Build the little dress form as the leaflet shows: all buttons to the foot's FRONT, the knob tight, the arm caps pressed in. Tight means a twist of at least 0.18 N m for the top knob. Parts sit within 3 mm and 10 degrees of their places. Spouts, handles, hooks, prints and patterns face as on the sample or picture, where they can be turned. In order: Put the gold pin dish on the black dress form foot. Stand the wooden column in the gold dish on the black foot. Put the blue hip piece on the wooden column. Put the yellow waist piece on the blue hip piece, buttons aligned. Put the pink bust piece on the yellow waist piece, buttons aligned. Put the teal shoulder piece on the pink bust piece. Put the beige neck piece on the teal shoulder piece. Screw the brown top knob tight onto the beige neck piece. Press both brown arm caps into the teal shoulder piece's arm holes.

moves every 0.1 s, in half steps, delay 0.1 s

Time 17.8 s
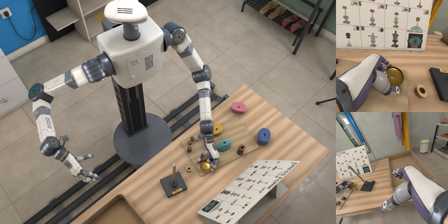C557 R417845401574564522529500404096t515488623i521606624m504606625r487607622l472604602e345821490 L558911426458574448423500564045t515495625i515414626m506456565r490460557l479459552e558854546

L500460500m500499499r500499499l500499499
L493434497
L487414494e524486508
L478402488498502501500m500499499r500498499
L470398483
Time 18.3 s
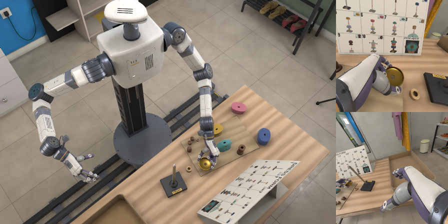C557 R417845401574564522529500404096t515488623i521606624m504606625r487607622l472604602e345821490 L557896425458574448423501564045t515495625i515414626m506455563r490459556l478458551e562851548

L464396480
L464394480
L463396479e508490464
L462396477499500503500e508488457
L459400476e504488450
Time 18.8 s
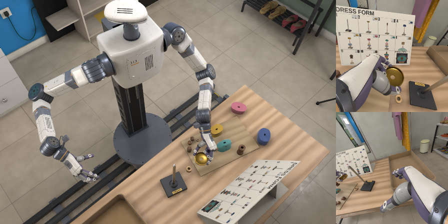C557 R417845401574564522529500404096t515488623i521606624m504606625r487607622l472604602e345821490 L547868420457574448423501564046t515495625i515414626m506455562r490457556l478458551e564849540

L457400477e499488442
L453400475498500501500e494486435
L451406472e489482431
L444418467
L435436465499500503500
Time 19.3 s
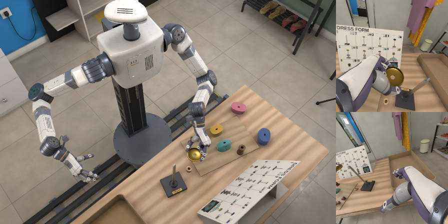C557 R417845401573564522529500404096t515488623i521606624m504606625r487607622l472604602e345820490 L535843413456573447423500564046t515495625i515414626m506455562r490457556l478458551e561845523

L426466462e464490433
L424490458e479480440
L434506464e483482454
L451508472
L464512480
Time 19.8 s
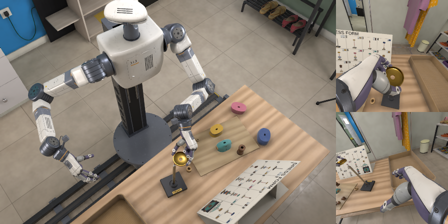C557 R417845401574564522529500404096t515488623i521606624m504606625r487607622l472604602e345821490 L517837403455572447423499564046t515495625i515414626m506455562r490457556l478458551e554842509

L475512487
L487510494
L494504499t500482499
hold
hold
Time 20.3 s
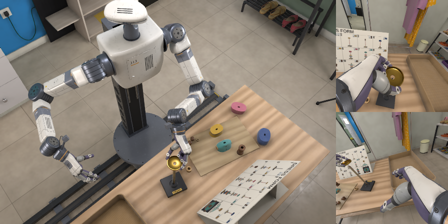C557 R417845401574564522529500404096t515488623i521606624m504606625r487607622l472604602e345821490 L513839401455572447423499564046t515495625i515414626m506455562r490457556l478458551e551843508

hold
L500502500502500499500
L499504498505500497500
L499506498507500496500
L501508497
L502512499
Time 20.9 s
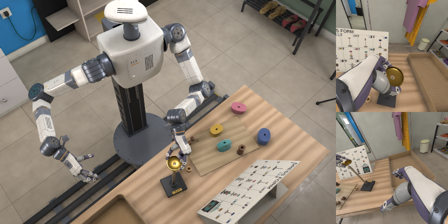C557 R417845401574564522529500404096t515488623i521606624m504606625r487607622l472604602e345821490 L513840401457575449423499564046t514495624i515414626m506455562r490457556l478458551e551842507

L500512500
L501512502
L500512500
L500512500
L500512500
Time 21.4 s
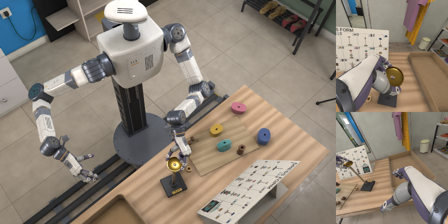C557 R417845401574564522529500404096t515488623i521606624m504606625r487607622l472604602e345821490 L513844401457575449423499564046t514495624i515414626m506455562r490457556l478458551e550843508

L500512500
L500512500
L500510500
hold
hold
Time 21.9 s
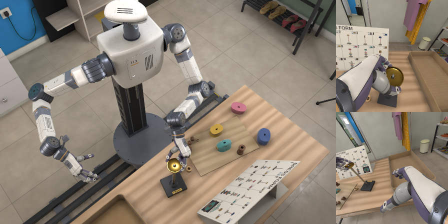C557 R417845401574564522529500404096t515488623i521606624m504606625r487607622l472604602e345821490 L513846401457575449423499564046t514495624i515414626m506455562r490457556l478458551e550844509

hold
L500520500
L500546500e502510518
L501574502e500518526
L500588500e493522530
